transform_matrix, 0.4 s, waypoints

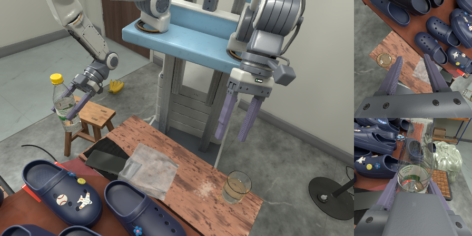R 688 -297 857, 92 -11 -38, -12 -99 0, 55. L 700 217 1041, 42 3 -91, 53 -82 22, 48. Camera 1042 178 1382, -69 -18 -70, -37 92 12
right matrix: 0.374 -0.119 0.920 0.688 -0.047 -0.993 -0.110 -0.297 0.926 -0.002 -0.377 0.857; gripper: 0.055
left matrix: 0.738 0.529 0.419 0.700 0.571 -0.820 0.029 0.217 0.359 0.218 -0.907 1.041; gripper: 0.048

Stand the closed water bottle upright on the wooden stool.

right matrix: 0.319 -0.523 0.791 0.604 -0.199 -0.853 -0.483 -0.448 0.927 -0.004 -0.376 0.811; gripper: 0.051
